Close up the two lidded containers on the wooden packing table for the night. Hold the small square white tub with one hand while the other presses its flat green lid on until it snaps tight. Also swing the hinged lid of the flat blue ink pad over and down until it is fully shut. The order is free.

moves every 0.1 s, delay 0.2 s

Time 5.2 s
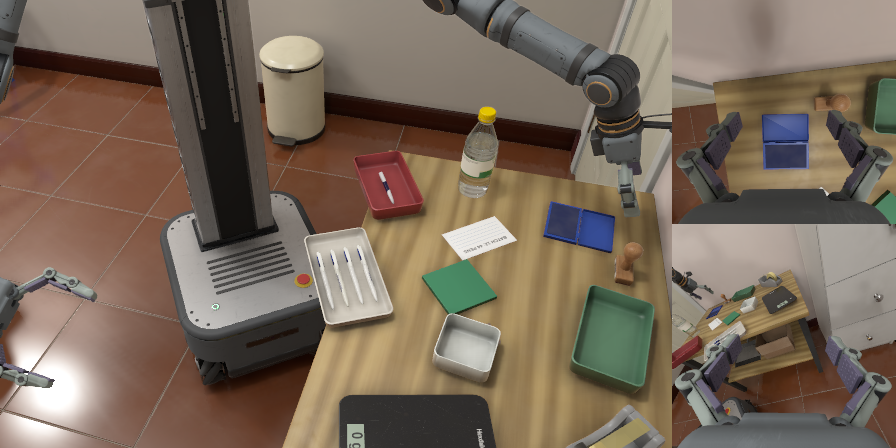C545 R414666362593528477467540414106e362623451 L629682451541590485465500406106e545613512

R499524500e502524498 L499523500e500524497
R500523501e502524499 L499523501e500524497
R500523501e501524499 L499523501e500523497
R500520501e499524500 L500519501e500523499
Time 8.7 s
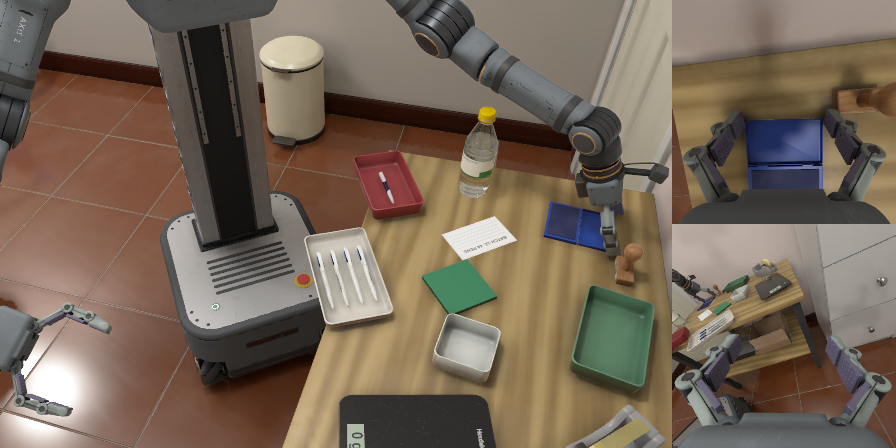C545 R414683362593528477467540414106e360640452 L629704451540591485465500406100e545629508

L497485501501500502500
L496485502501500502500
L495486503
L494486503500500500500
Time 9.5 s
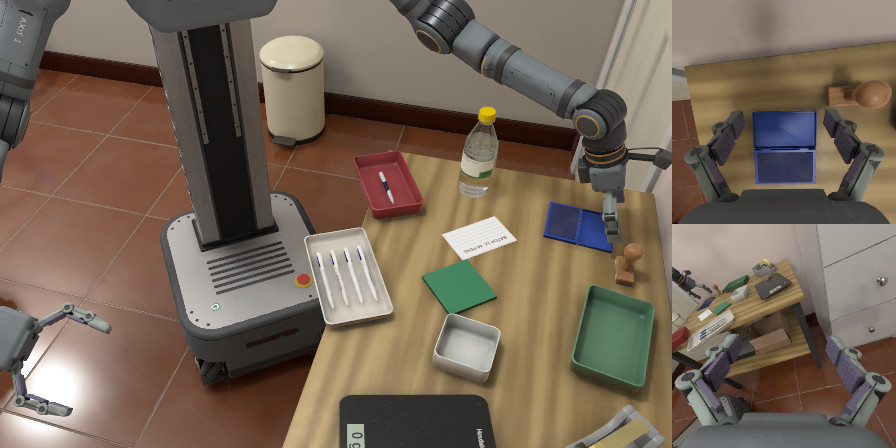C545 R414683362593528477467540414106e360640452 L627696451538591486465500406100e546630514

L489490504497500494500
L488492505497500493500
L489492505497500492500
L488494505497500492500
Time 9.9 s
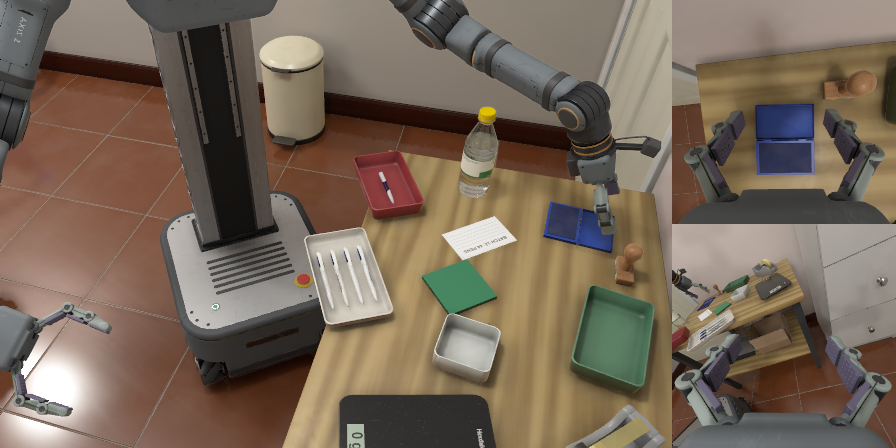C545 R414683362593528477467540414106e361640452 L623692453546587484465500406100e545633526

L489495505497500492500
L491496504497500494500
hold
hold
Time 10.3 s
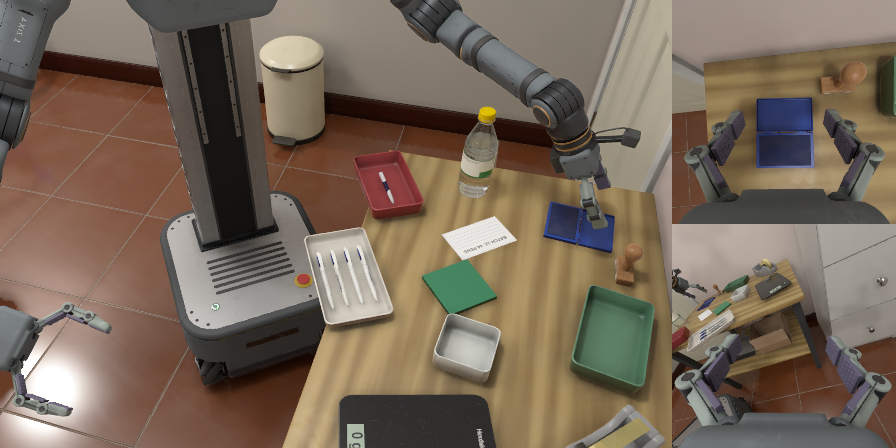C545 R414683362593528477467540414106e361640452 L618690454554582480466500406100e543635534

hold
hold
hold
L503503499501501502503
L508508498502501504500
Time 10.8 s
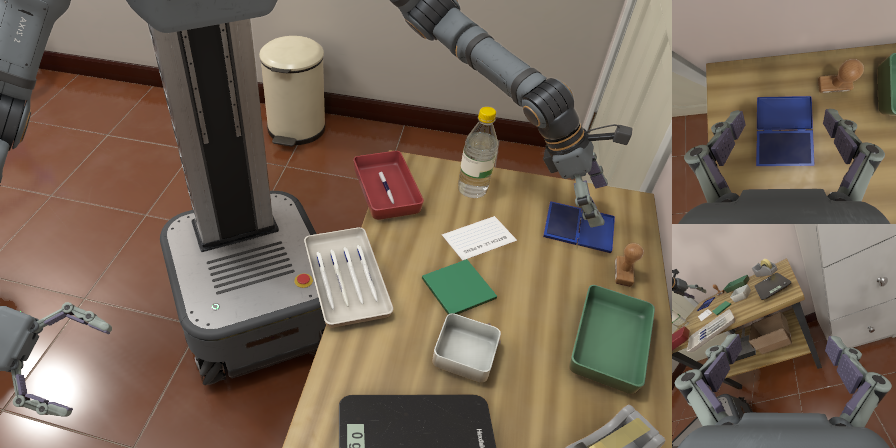C545 R414683362593528477467540414106e361640452 L618689455556581480466500406100e543635535

L513515495503500508500
L517519494503500510500
L516521493503500510500
L514520495503501508500
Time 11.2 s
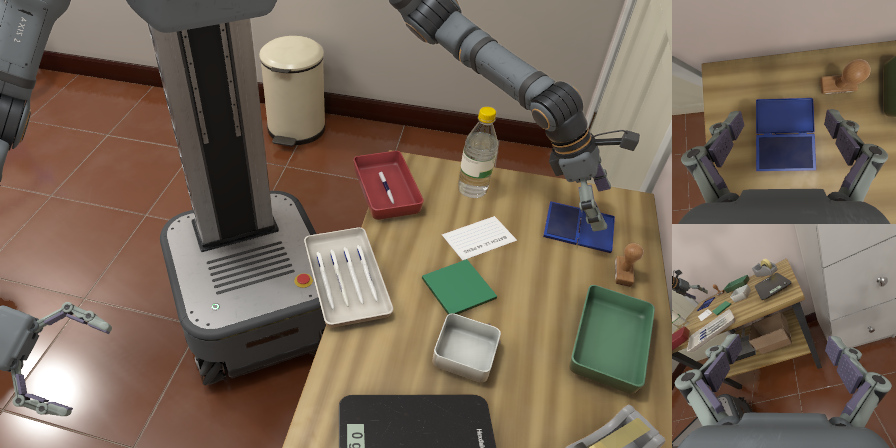C545 R414683362593528477467540414106e361640452 L621693453550585482465500406103e544635526

L510518496503500506500
L508515497502500504500
L507511497
L506507498
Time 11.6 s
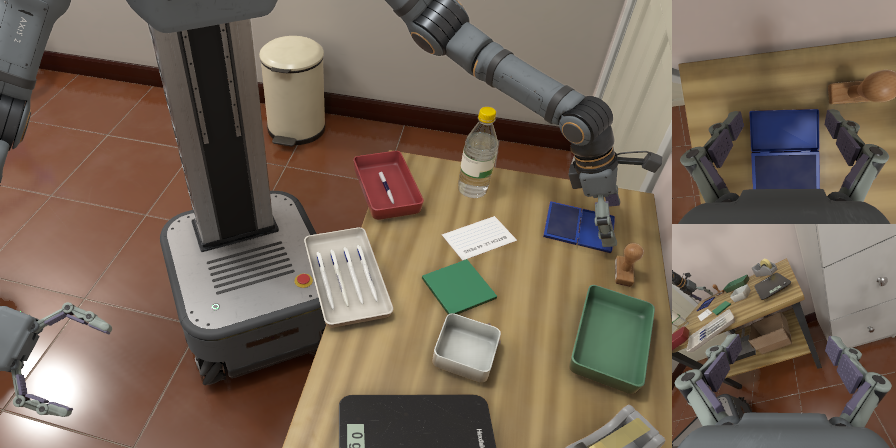C545 R414683362593528477467540414106e361640452 L626700452541590484465500406103e545632515

L503503499
hold
hold
hold
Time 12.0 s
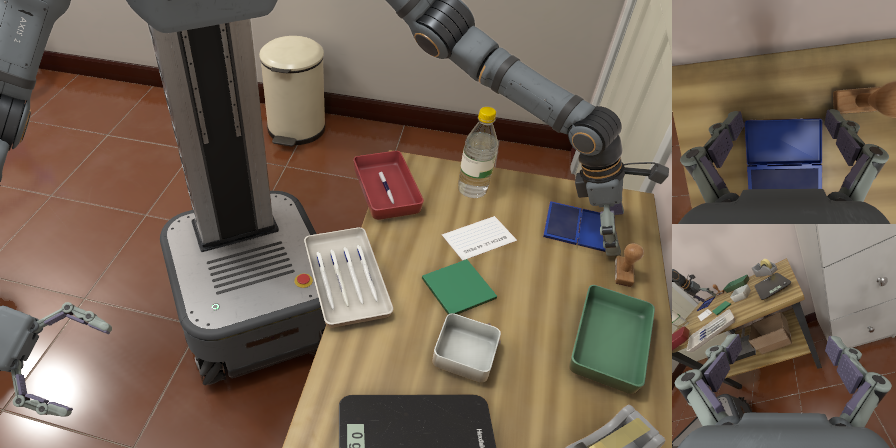C545 R414683362593528477467540414106e360640452 L629704450540591485465500406103e545629508

hold
L500499501500500500496
hold
hold
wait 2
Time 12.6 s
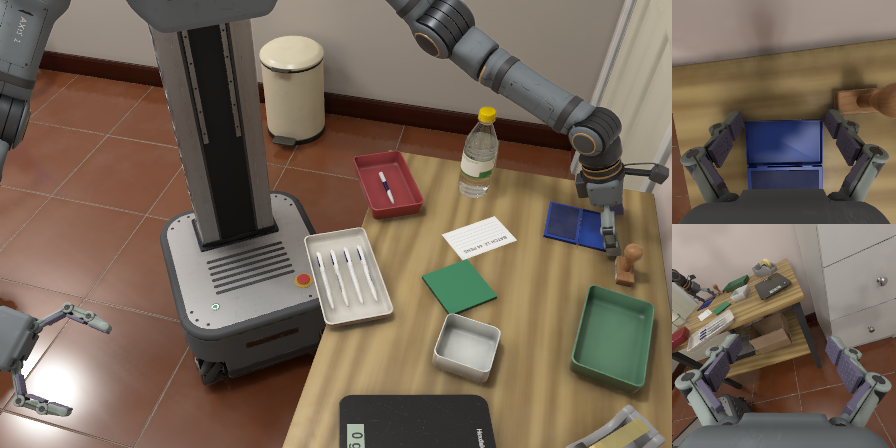C545 R414683362593528477467540414106e360640452 L629704450540591485465500406102e545629508

hold
L499496501
L499492501500500501500
L498488502501500502500
L497486502501500503500
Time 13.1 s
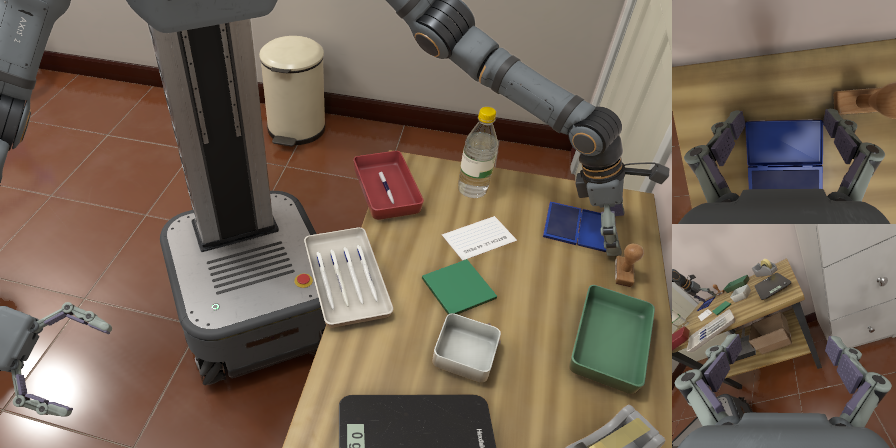C545 R414683362593528477467540414106e361640452 L629704450540591485465500406100e545629508

L496486502501500503500
L496486502
L495486502
L494486503499500499500
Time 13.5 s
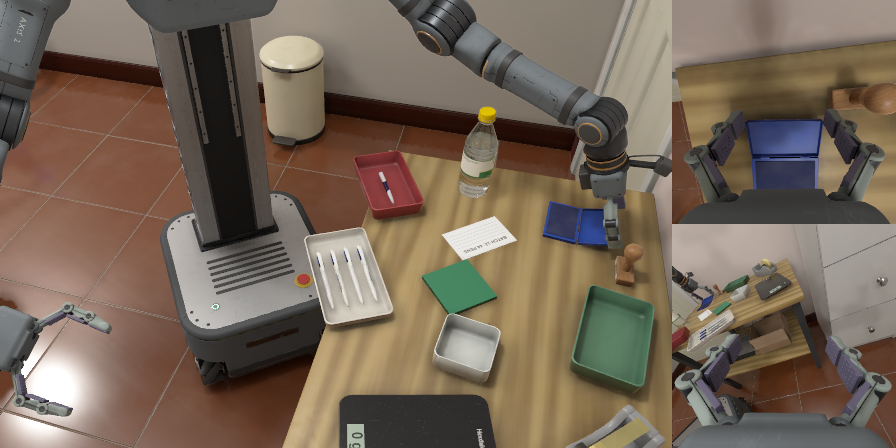C545 R414683362593528477467540414106e361640452 L628699451537592486465500406100e546629510

L493487504499500497500
L492488504498500496500
L491489504498500495500
L490490504498500494500
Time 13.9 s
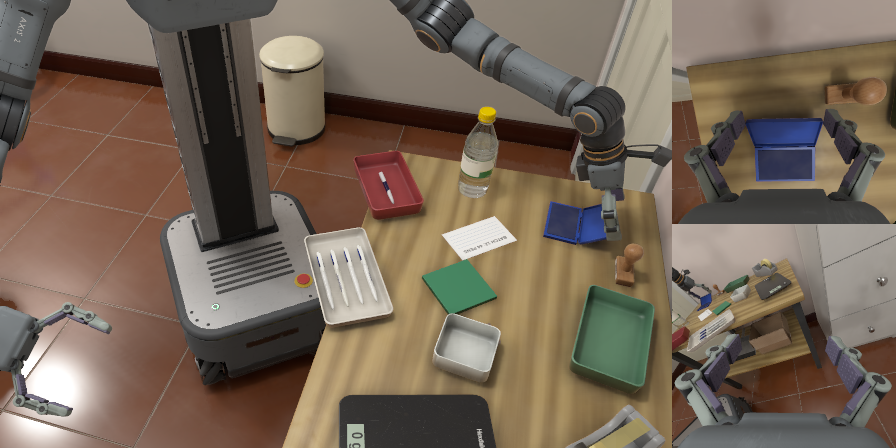C545 R414683362593528477467540414106e361640452 L626695452539591486465500406100e546631515

L490491505498500494500
L489492505497500493500
L490493505497500492500
L489494504497501493500
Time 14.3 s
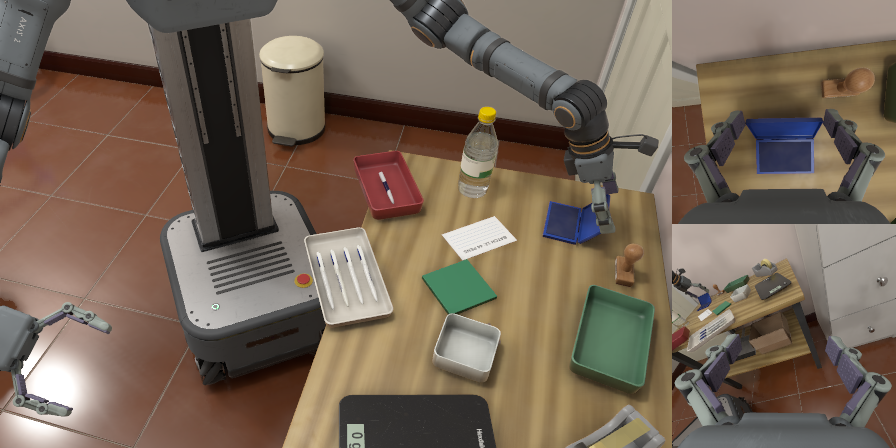C545 R414683362593528477467540414106e361640452 L622691453547587483465500406100e545633526

L492495503498500495500
L495497502498500497500
hold
hold
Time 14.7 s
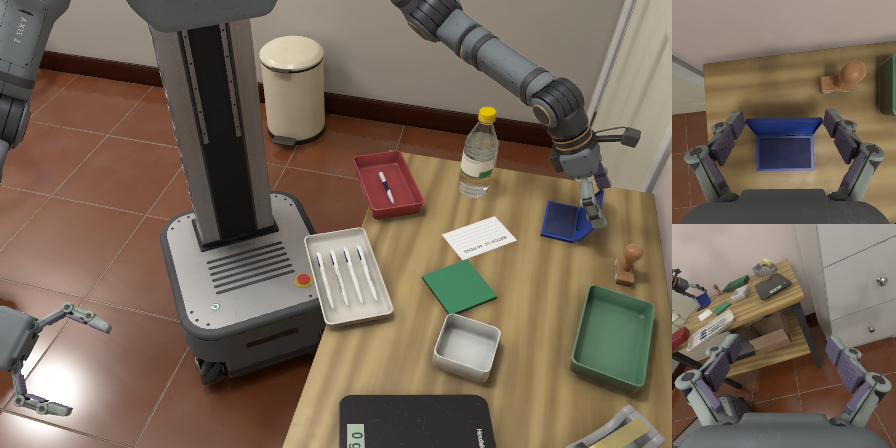C545 R414683362593528477467540414106e361640452 L619690454553583480465500406100e544634533

hold
L496497502500500498500
L491496504499500496500
L487496506498500495500
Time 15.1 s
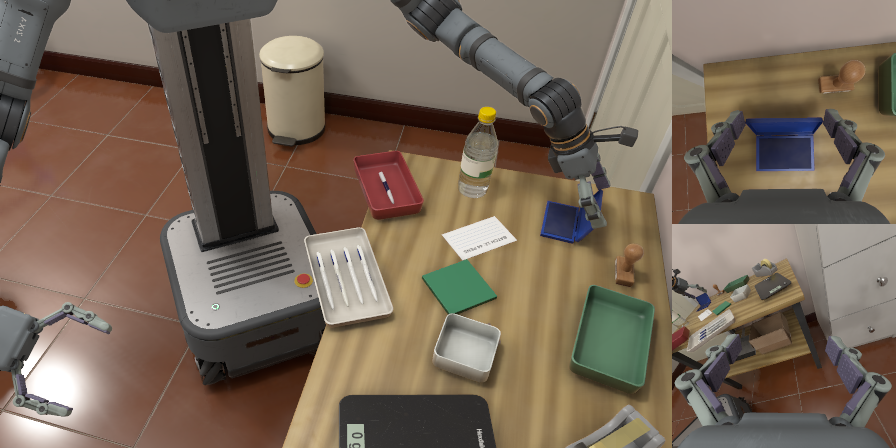C545 R414683362593528477467540414106e361640452 L619690454553582480465500406100e544634533

L486497507498500496500
L486498506499500499500
L486500506501500503500
L485502506503500507500
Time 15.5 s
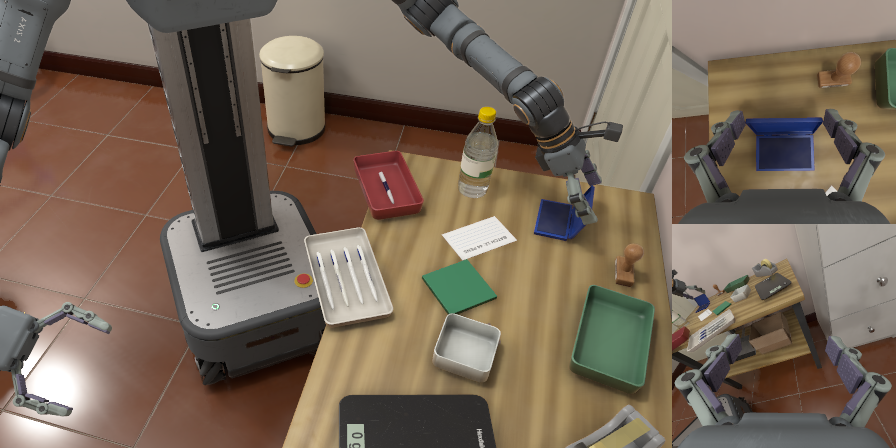C545 R414683362593528477467540414106e361640452 L614689456558579478465500406100e543634540

L485503506504500509500
L486504506504500510500
L486506506504500511500
L487509506504500512500
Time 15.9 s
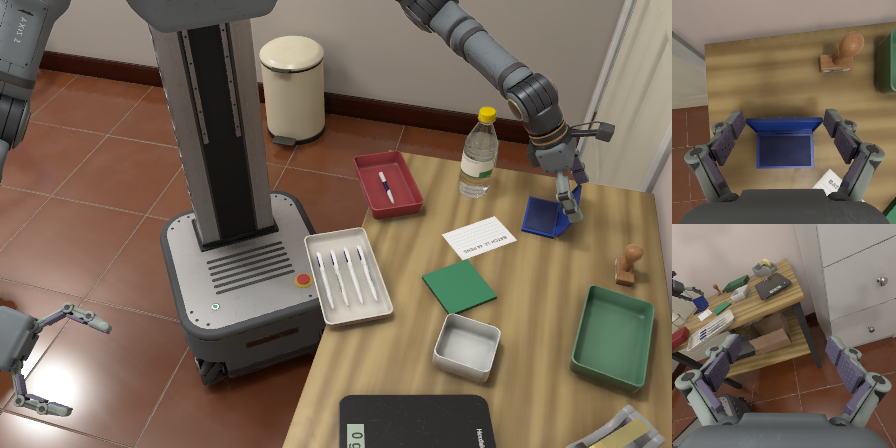C545 R414683362593528477467540414106e361640452 L609690458551584481465500406100e543634541

L488510505504500512500
L489511505504500511500
L490511504504500511500
L491512504504500511500
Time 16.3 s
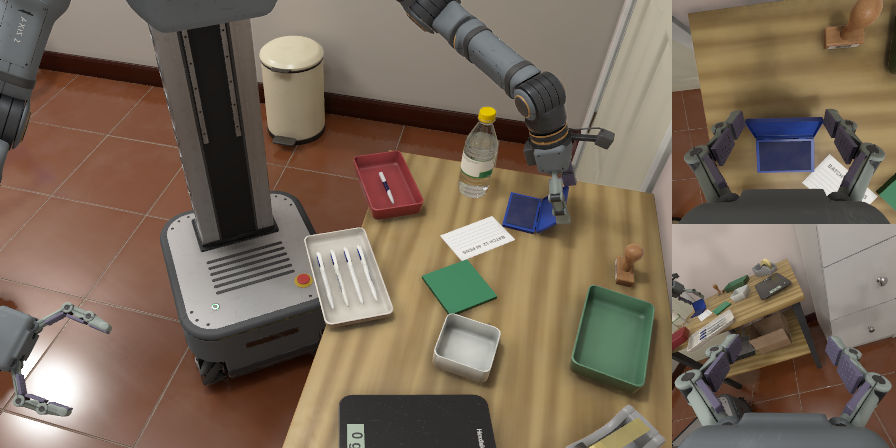C545 R414683362593528477467540414106e361640452 L605693460538591486465500406100e544633539

L493513503504500511500
L495512503504500510500
L496511502504500509500
L497510502504500508500
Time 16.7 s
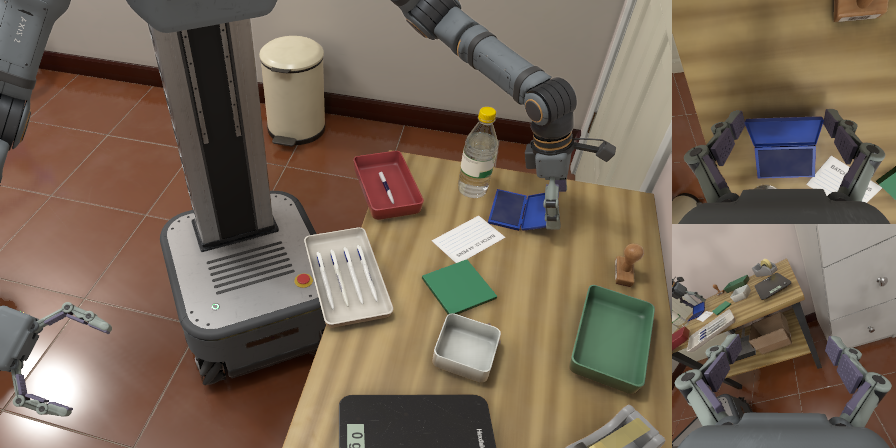C545 R414683362593528477467540414106e361640452 L602698461525596490465500406100e544634535

L498509502503500507500
L498506501
L499502501501500501506
L499499501500500500500
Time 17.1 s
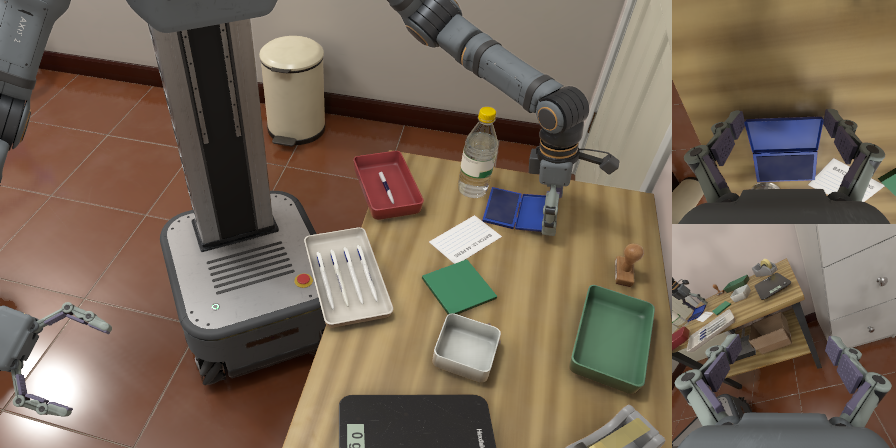C545 R414683362593528477467540414106e361640452 L601702461515599494465500406100e543635529

hold
hold
L500498500
L501495500
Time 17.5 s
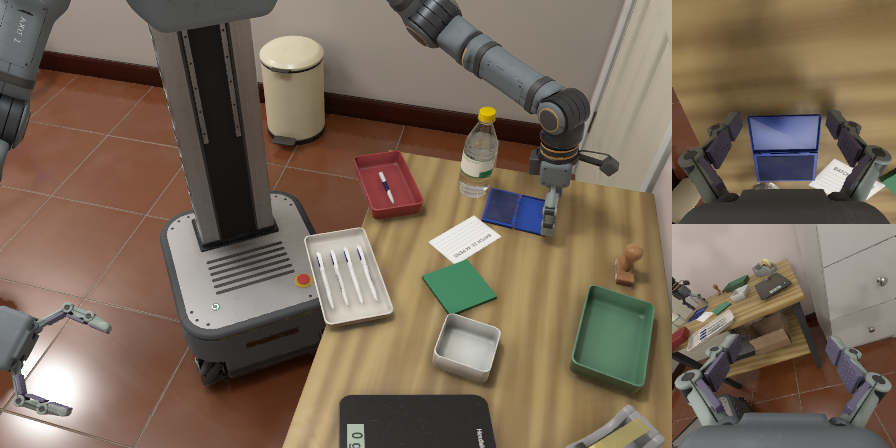C545 R414683362593528477467540414106e361640452 L601702461514599495465500406106e543635528

L502490500500500501500
L504485499501500502500
L505482499501500502500
L504483499501500502500
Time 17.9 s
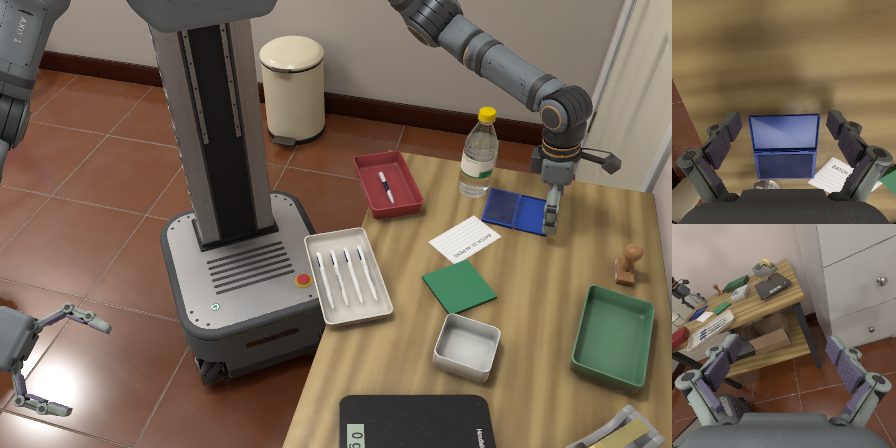C545 R414683362593528477467540414106e361640452 L602700461513599495465500406106e544634528

L503487499
hold
hold
hold
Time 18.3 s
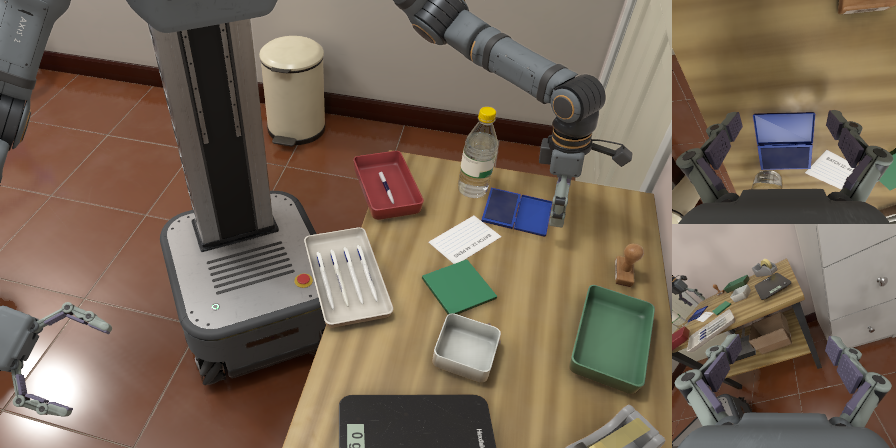C545 R414683362593528477467540414106e361640452 L603695460511599496465500406106e546632526

L500499501500500500460
L499498501500500500460
L499498501500500500460
L499499501500500500460
L500499501500500500460
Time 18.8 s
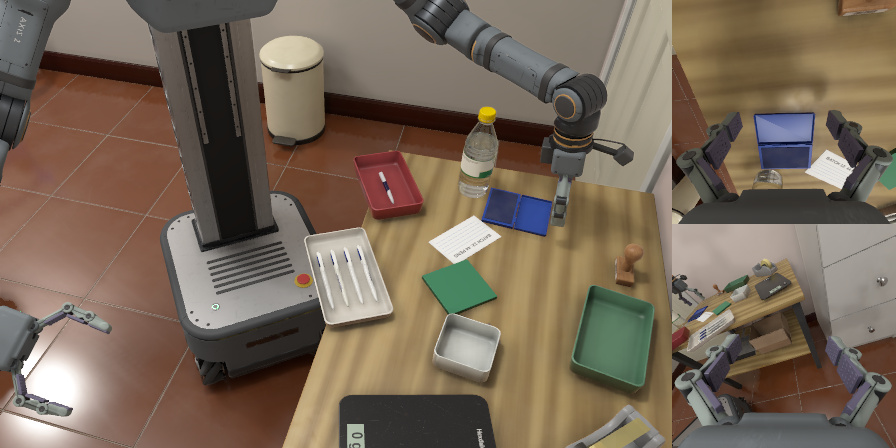C545 R414683362593528477467540414106e361640452 L603695460511599496465500406104e546632526

L500499501500500500468
hold
hold
hold
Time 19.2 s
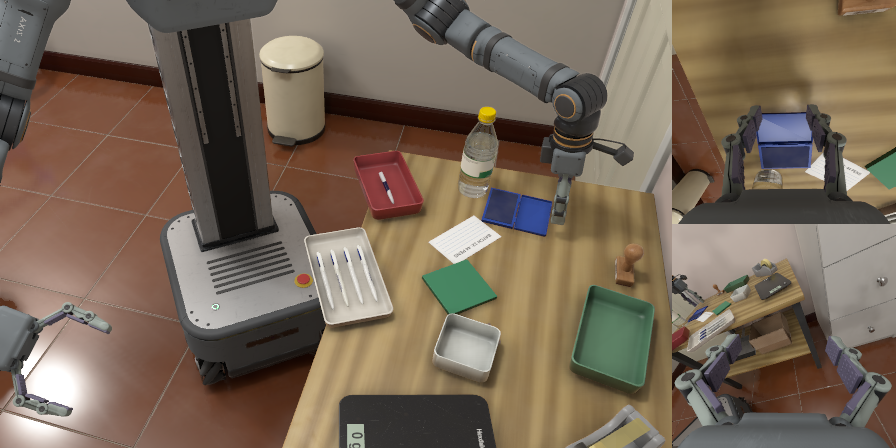C545 R414683362593528477467540414106e361640452 L603695460511599496465500406053e546632526

hold
L499499501500500500540
L499499501500500500540
L499499500500500500540
L500499500500500500540
L500499500500500500540
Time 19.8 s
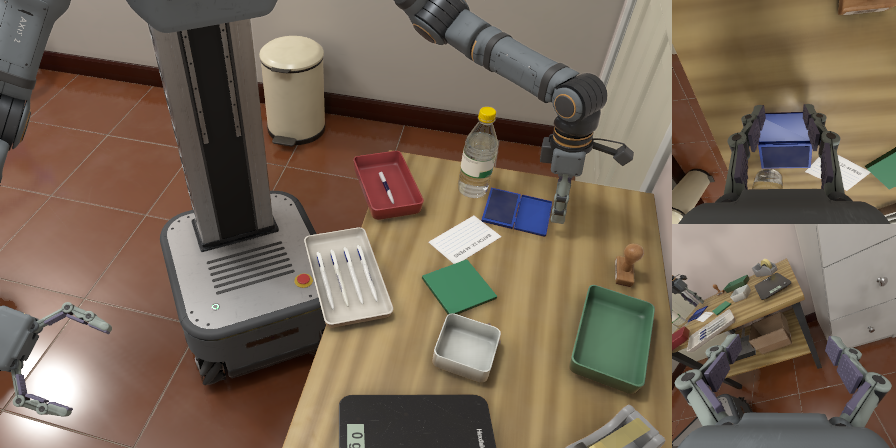C545 R414683362593528477467540414106e361640452 L603695460511599496465500406056e546632526

L500499501500500500531
hold
hold
hold
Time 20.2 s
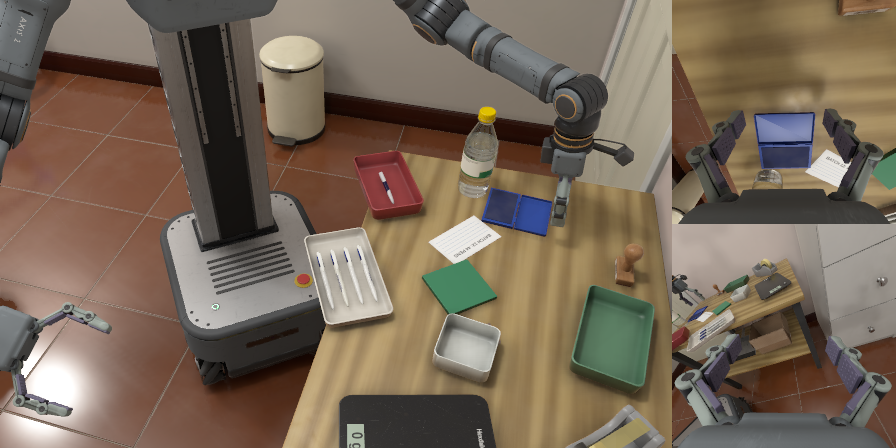C545 R414683362593528477467540414106e361640452 L603695460511599496465500406104e546632526

hold
L498502501499500499500
L497508501499500498500
L495515502498499497500
L495519503498499496500
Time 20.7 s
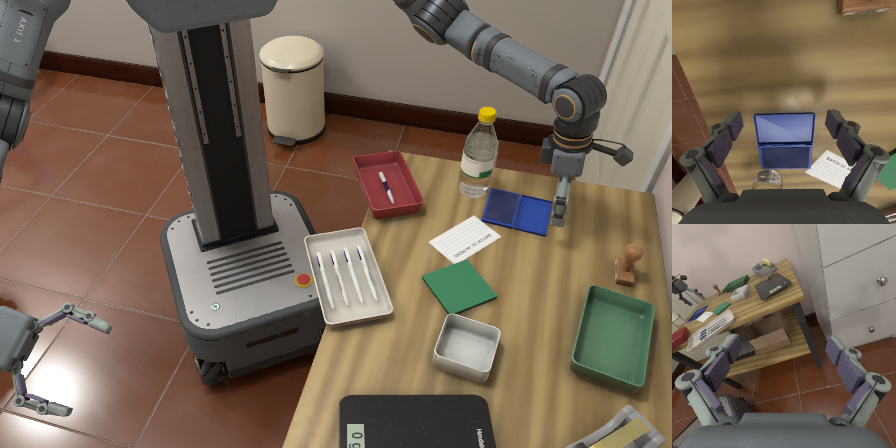C545 R414683362593528477467540414106e361640452 L603696460512599496465500406104e546632526

L495519503
L497516502499500498500
L498510501
L499505501500500499500
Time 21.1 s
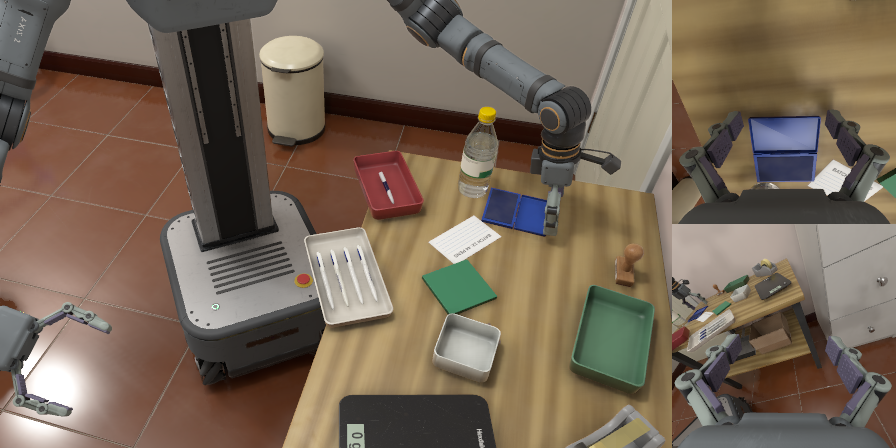C545 R414683362593528477467540414106e361640452 L601703461515599494466500406104e543635528

hold
hold
hold
L499498500500500500495
hold
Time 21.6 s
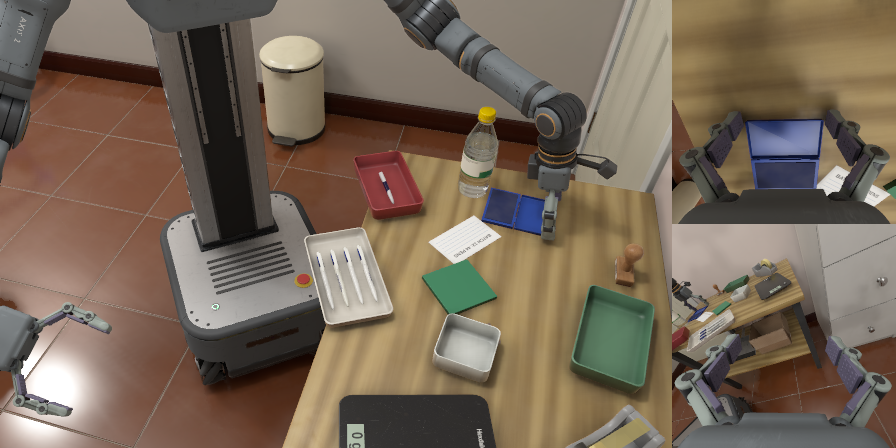C545 R414683362593528477467540414106e361640452 L601705461516598494465500406104e542636528

hold
L500499501
hold
hold
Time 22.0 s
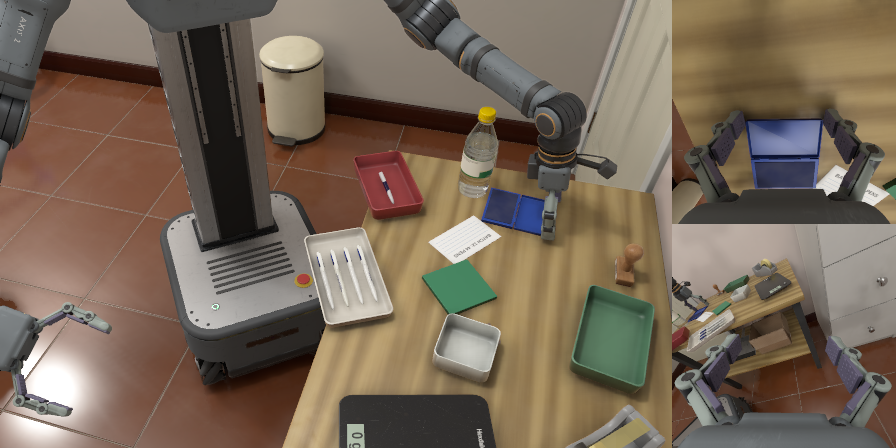C545 R414683362593528477467540414106e361640452 L601705461516598494465500406100e542636528

hold
L502495500
L506491498499500499500
L510488497
L512488496499500498500
L515488495
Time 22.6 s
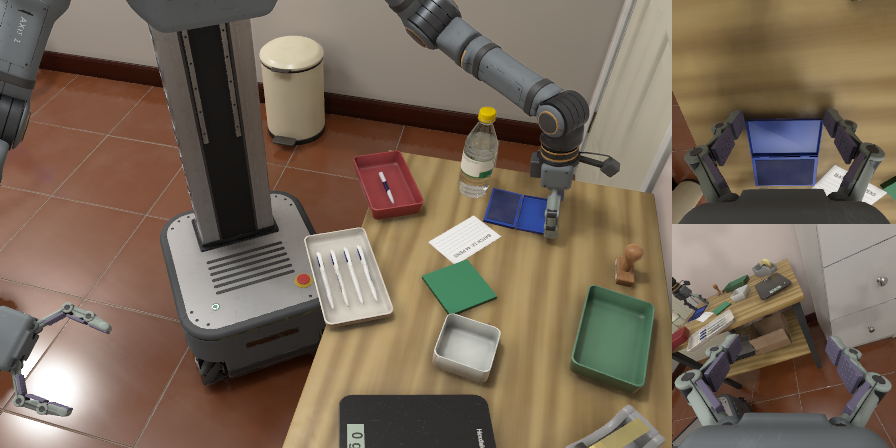C545 R414683362593528477467540414106e361640452 L603703460517598494465500406100e543635527

L517488494
L518488493
L518488493500500499500
L518488494
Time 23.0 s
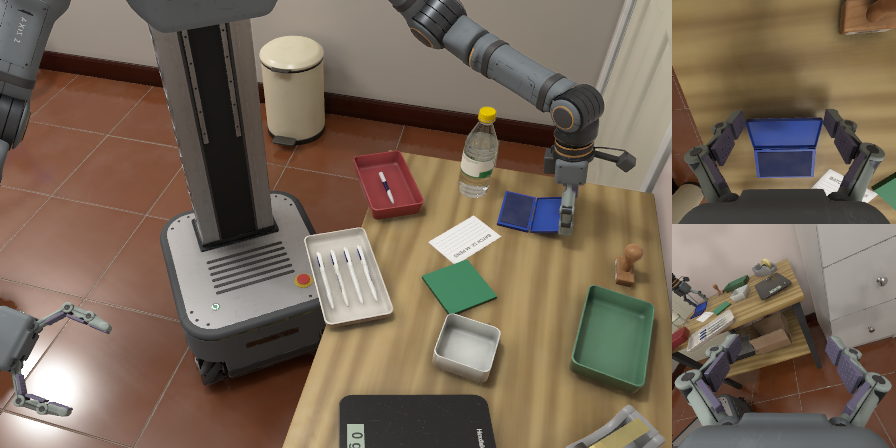C545 R414683362593528477467540414106e361640452 L608699458518598493466500406100e545634524

L518488494
L518488494
L517488494
L513487495500500501500
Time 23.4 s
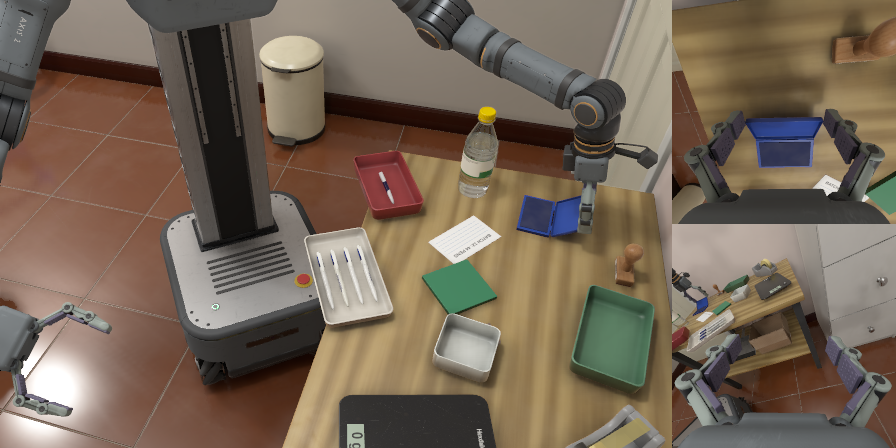C545 R414683362593528477467540414106e361640452 L615695456519598493465500406100e547630517

L508487497501500502500
L503488499
L500489501500500500500
L497492503498499493500
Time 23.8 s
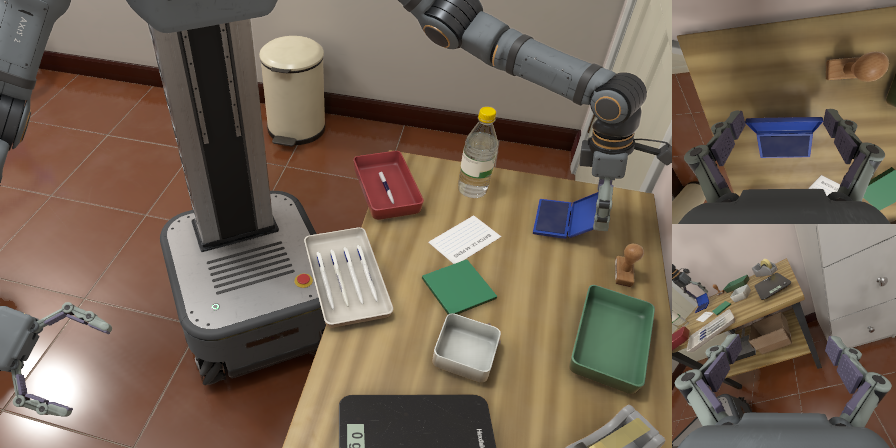C545 R414683362593528477467540414106e361640452 L620691454517598494465500406100e549626511

L494494504495500487500
L491496504493500483500
L491496504493500482500
L491496504493500482500
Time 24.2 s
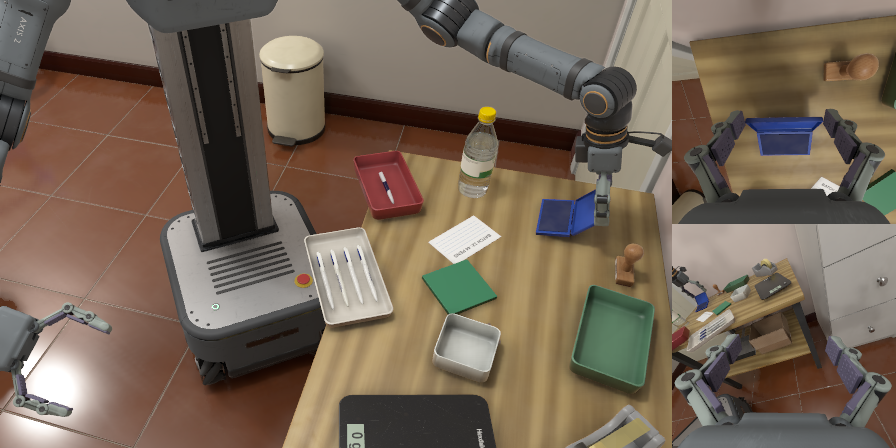C545 R414683362593528477467540414106e360640452 L619689455527596491466501406100e548628517

L491497503493500481500
L492497503493500481500
L492497503493501482500
L494497503494501486500
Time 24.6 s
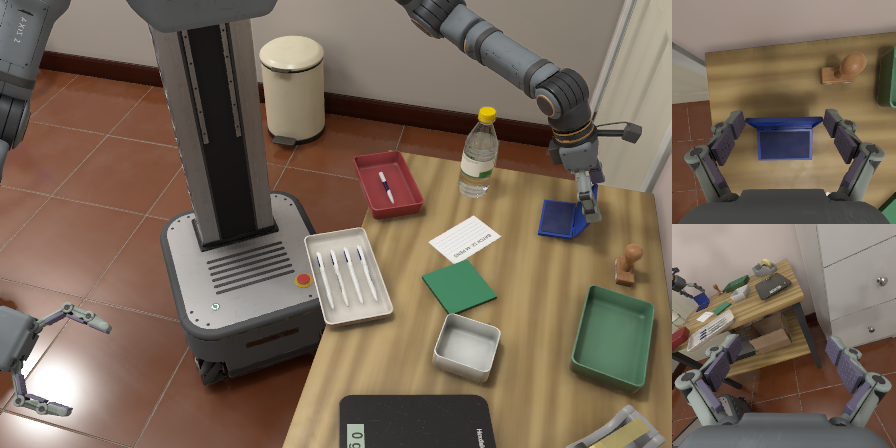C545 R414683362593528477467540414106e361640452 L616688456549586483466501406100e545633533

L495498502496501490500
L497499501498500495500
hold
hold
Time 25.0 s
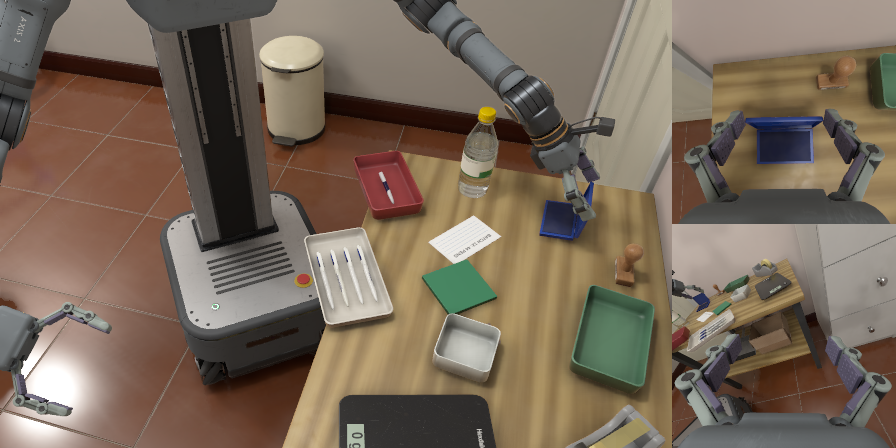C545 R414683362593528477467540414106e361640452 L614687456562575477465500406100e542634541

hold
L497500502500500501500
L495502503500500502500
L492503504501500503500
L491502504501500504500
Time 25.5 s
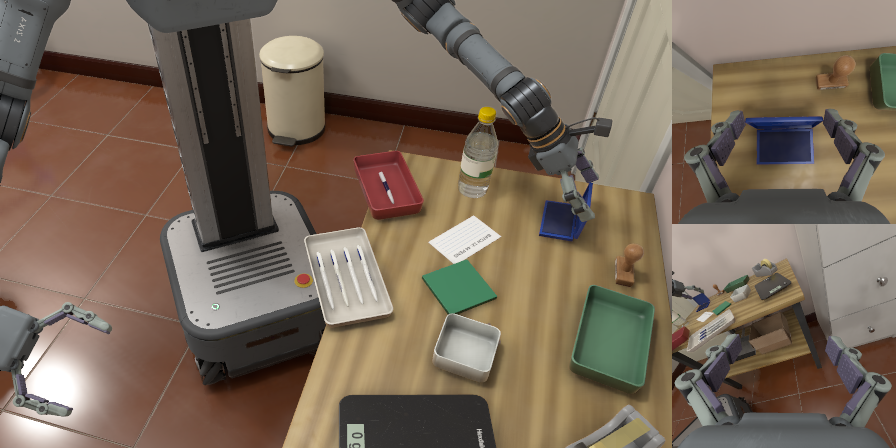C545 R414683362593528477467540414106e361640452 L613688456562575477466500406100e542635542

L491502504502500504500
L491502504502500504500
L490502504502500505500
L490502505502500507500
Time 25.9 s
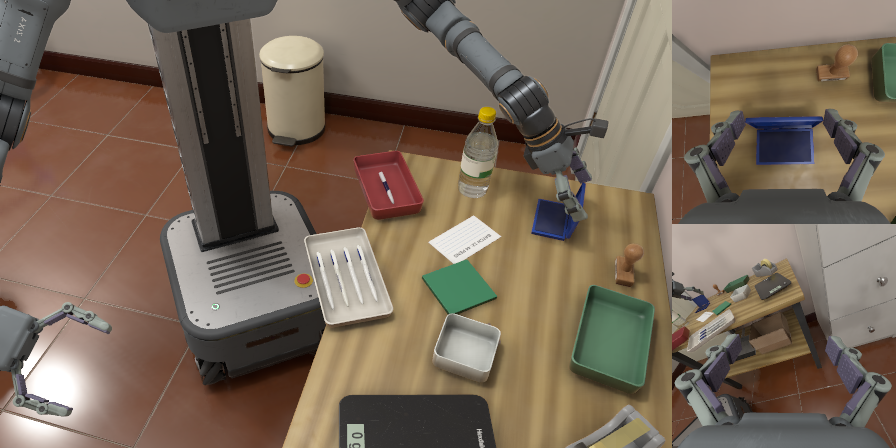C545 R414683362593528477467540414106e361640452 L611689457559577478465500406100e542634543

L490503505502500508500
L491504504503500507500
L494503503502500505500
hold
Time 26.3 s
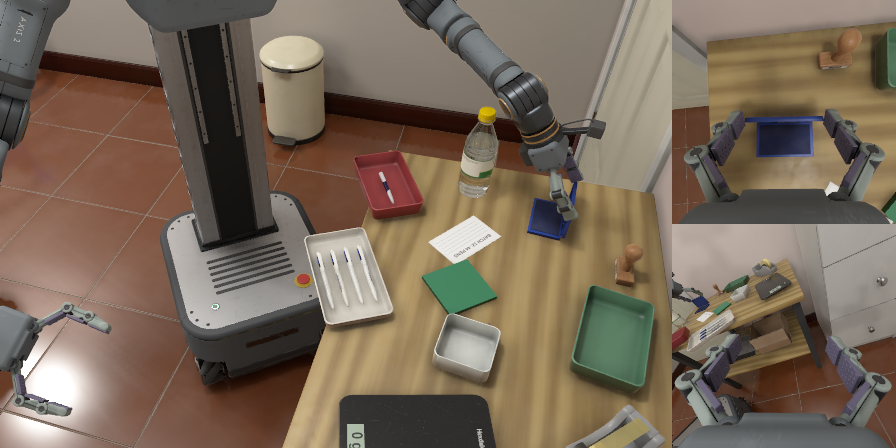C545 R414683362593528477467540414106e361640452 L607690459552583480465500406100e543633543

hold
hold
L496503502501500503500
L492505504503500507500
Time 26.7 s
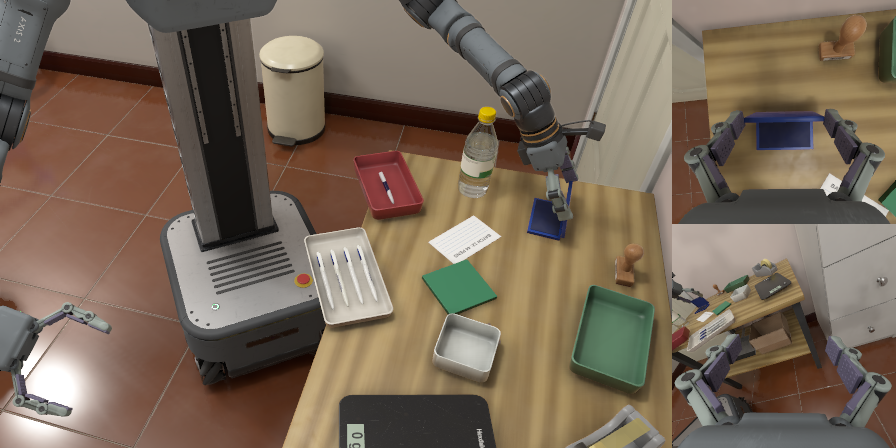C545 R414683362593528477467540414106e361640452 L605690459550585482466500406100e543633543

L489508505504500511500
L489510505505500513500
L491513505506500515500
L493515504506500515500
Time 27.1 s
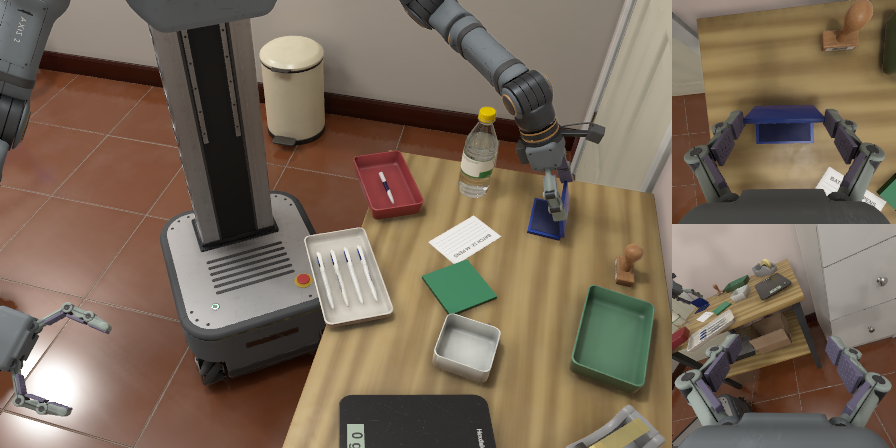C545 R414683362593528477467540414106e361640452 L603692460544589484466500406100e543633542

L496515502505500514500
L498514501505500513500
L500513500504500511500
L500512500503500509500
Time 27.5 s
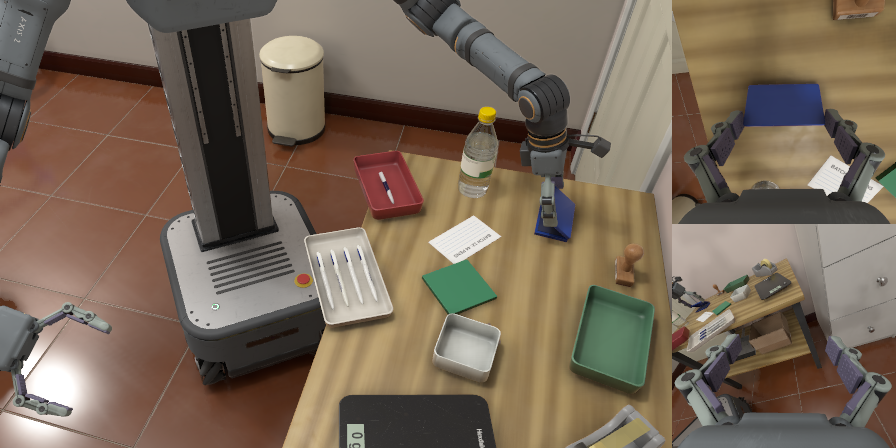C545 R414683362593528477467540414106e361640452 L600697461527596490465500406100e543634536

L500511500503500508500
L500509500502500506500
L500506501501500504500
L499503501501500502506
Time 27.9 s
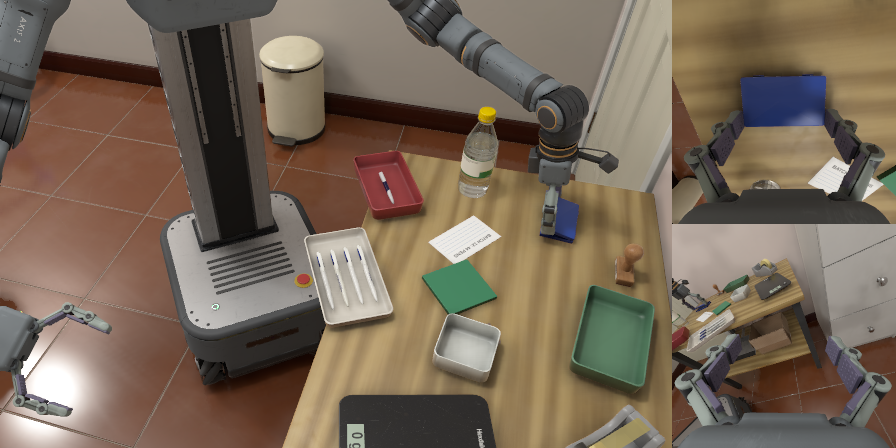C545 R414683362593528477467540414106e361640452 L601702461514599495465500406100e543635528

hold
hold
L500498501
hold
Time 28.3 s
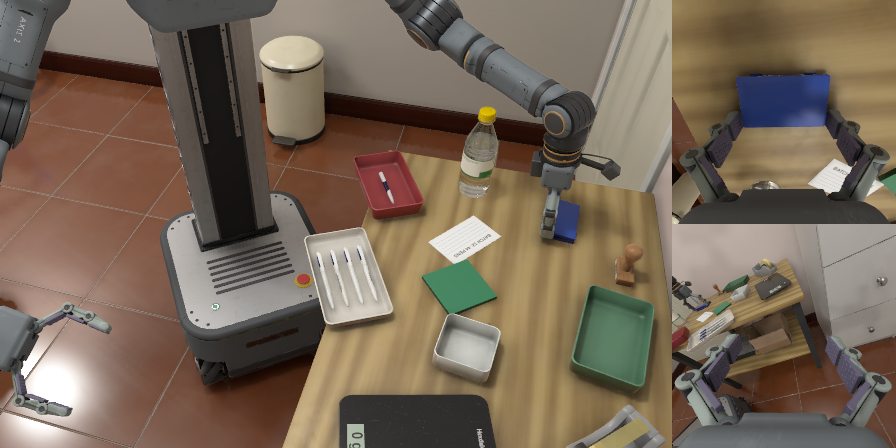C545 R414683362593528477467540414106e361640452 L600704461510599496465500406106e543635525

L502494500
L503490499
L505485498
L506482499
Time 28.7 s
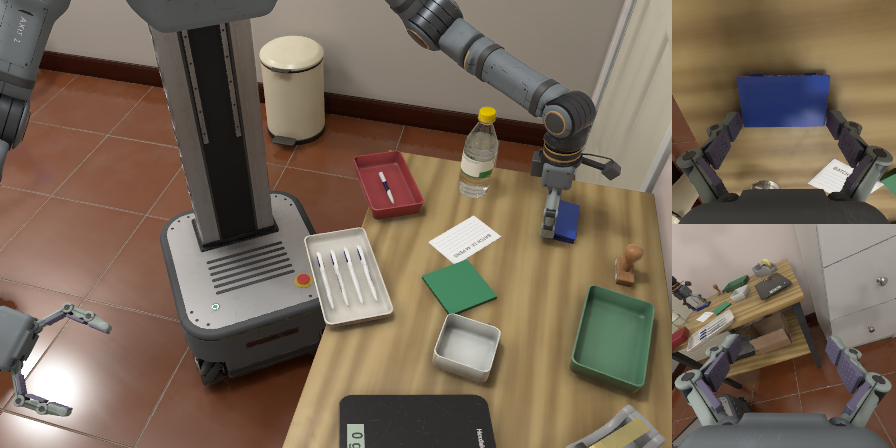C545 R414683362593528477467540414106e361640452 L601703461510599497465500406106e543635525

L506483499
L504486499
hold
hold
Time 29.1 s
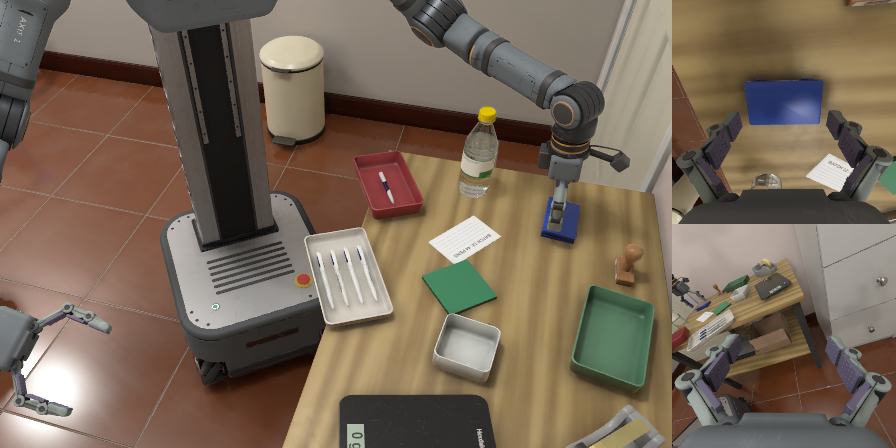C545 R414683362593528477467540414106e361640452 L603698460510599497465500406106e545633525

hold
L500499501500500500460
L500499501500500500460
L500499501500500500460
hold
L499499500500500500460
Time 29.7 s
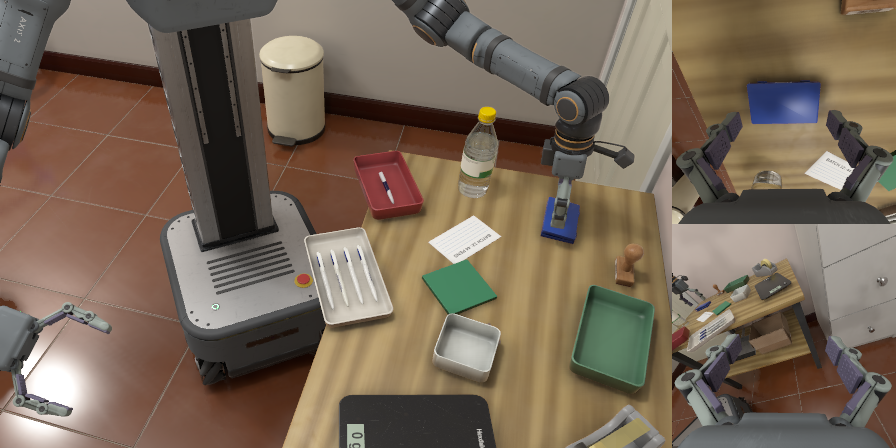C545 R414683362593528477467540414106e361640452 L603696460510599497465500406106e546632525

L499499500500500500460
L499499501500500500472
hold
hold
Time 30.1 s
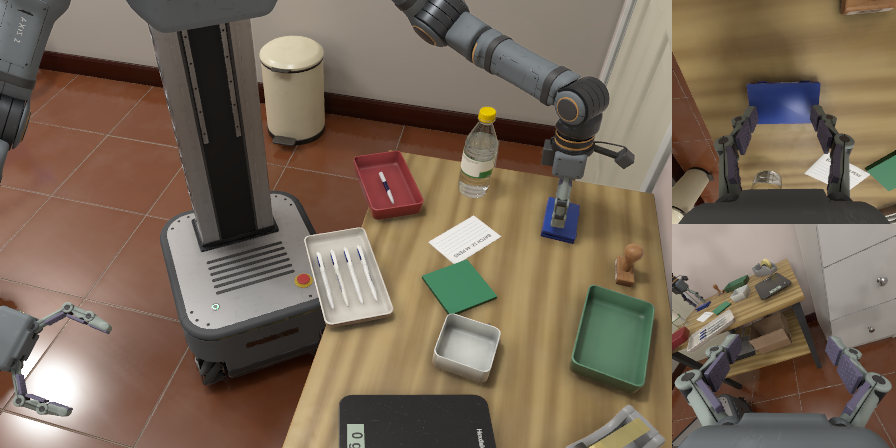C545 R414683362593528477467540414106e361640452 L603696460510599497465500406063e546632524

hold
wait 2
L500503500
L500508500
L499511500
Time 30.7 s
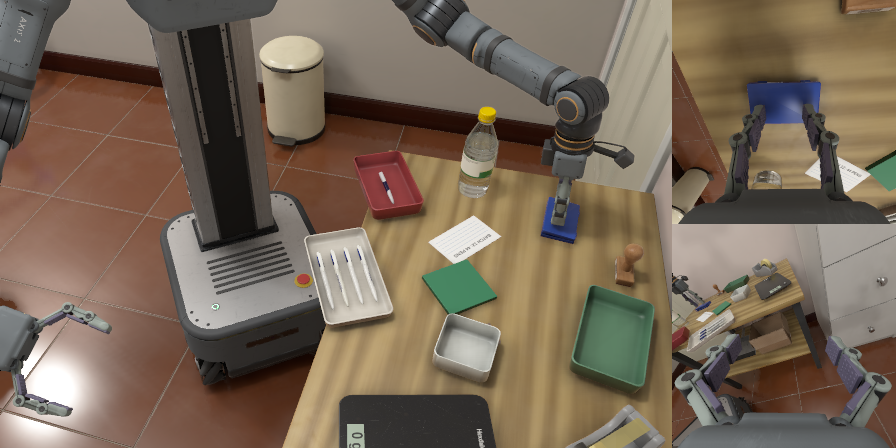C545 R414683362593528477467540414106e361640452 L603696460510599497465500406050e546632524

L500511501
L500513501
L500516501
hold
